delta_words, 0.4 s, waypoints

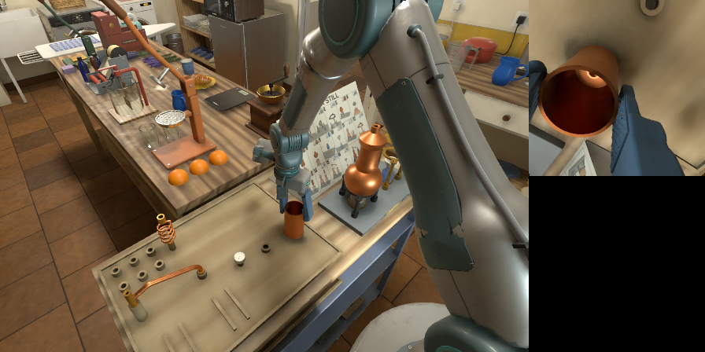R 46 636 588, -1 100 0, -87 -1 50, 61. Base. Camera 738, -2 66 75, 100 3 0

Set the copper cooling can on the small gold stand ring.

R up 27 tipaway 0 close 10 B500500500
